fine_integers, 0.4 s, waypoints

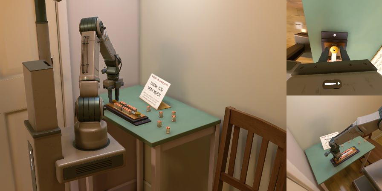R 349 404 49, 0 0 -100, 96 29 0, 37. Base. Camera -496 -1549 843, 44 83 -34, 88 -47 0
34855,40446,4916,-18726,-25213,-68,3653,0,0,0

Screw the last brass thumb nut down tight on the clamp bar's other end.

34898,40350,4837,-6251,-30775,-44,3653,1,2,-3
